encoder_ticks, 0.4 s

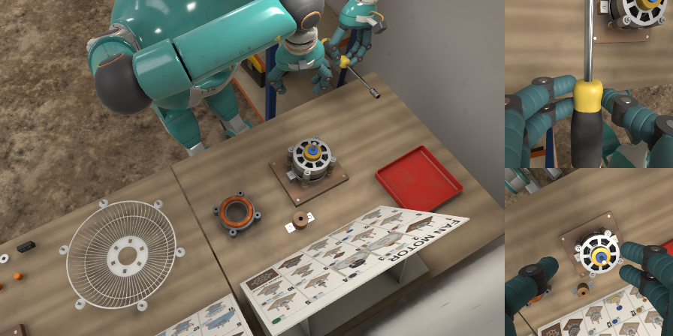R joints 146 50 -82 89 129 -91 19, 439 7 308, -6 16 -98, 59 80 10, 55, tips 0 -36 145, 12 36 146, -12 36 146. L joints 150 93 -99 122 -56 75 -50, 418 188 242, 10 -30 -95, -31 -91 26, 18, tips 0 17 144, 12 -18 146, -12 -18 146. Torso joints 387. Base. Camera 777 -405 930, -37 29 -88, 66 75 -3
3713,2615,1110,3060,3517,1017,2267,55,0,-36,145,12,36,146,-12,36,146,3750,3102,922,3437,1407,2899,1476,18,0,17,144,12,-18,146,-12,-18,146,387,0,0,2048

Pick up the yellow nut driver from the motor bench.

3729,2666,1080,3038,3628,1088,2690,56,0,-37,145,12,36,146,-12,36,146,3785,3129,904,3462,1442,2804,1980,3,0,-13,127,12,7,135,-12,7,135,387,0,0,2048
